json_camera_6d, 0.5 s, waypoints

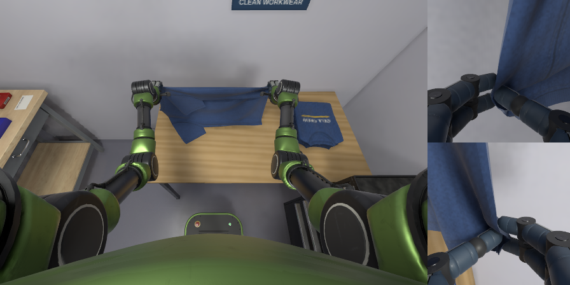R 316 -309 939, -1 -62 79, -1 -79 -62, 0, tips 0 -5 141, 12 7 144, -12 8 145. L -301 -306 938, -1 -61 79, 0 79 61, 0, tips 0 4 140, 12 -9 146, -12 -9 145. Base. Head 0 62. Camera 1003, 0 -47 -89
{"right": {"position": [0.316, -0.309, 0.939], "rotation": [-1.000, 0.011, -0.002, -0.008, -0.788, -0.615], "gripper": 0.000, "thumb": [0.000, -0.005, 0.141], "index": [0.012, 0.007, 0.144], "middle": [-0.012, 0.008, 0.145]}, "left": {"position": [-0.301, -0.306, 0.938], "rotation": [1.000, -0.006, 0.004, 0.003, 0.792, 0.611], "gripper": 0.000, "thumb": [0.000, 0.004, 0.140], "index": [0.012, -0.009, 0.146], "middle": [-0.012, -0.009, 0.145]}, "base": [0.000, 0.000, 0.000], "head": [0.000, 1.083]}

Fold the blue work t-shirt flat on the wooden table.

{"right": {"position": [0.316, -0.321, 0.972], "rotation": [-1.000, 0.008, -0.007, -0.003, -0.807, -0.591], "gripper": 0.000, "thumb": [0.000, 0.017, 0.127], "index": [0.012, -0.013, 0.134], "middle": [-0.012, -0.013, 0.133]}, "left": {"position": [-0.302, -0.319, 0.970], "rotation": [1.000, -0.006, 0.004, 0.003, 0.805, 0.593], "gripper": 0.000, "thumb": [0.000, -0.017, 0.126], "index": [0.012, 0.012, 0.134], "middle": [-0.012, 0.013, 0.133]}, "base": [0.000, 0.000, 0.000], "head": [-0.001, 1.083]}
